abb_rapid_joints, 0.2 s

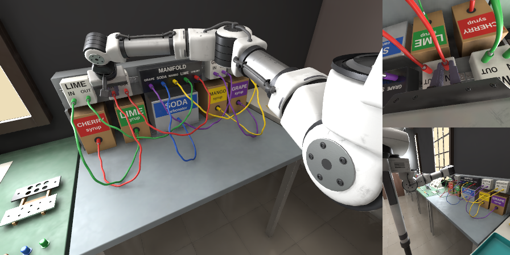R joints 15 103 -92 81 66 -76 72, 906 259 262, 63 -1 -77, 2 100 0, 14. Torso joints 645. Base. Camera 184 253 499, 77 -34 -54, -43 -90 -5
MoveAbsJ [14.5,103.1,-91.9,81.0,66.2,-76.2,71.9], vmax, fine, tool0;
g_MoveTo 14.4;
Set_torso [644.6];
Set_base [0.0,0.0,0.0];

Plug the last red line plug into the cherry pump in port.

MoveAbsJ [14.6,103.2,-91.9,81.6,65.7,-76.1,72.5], vmax, fine, tool0;
g_MoveTo 28.4;
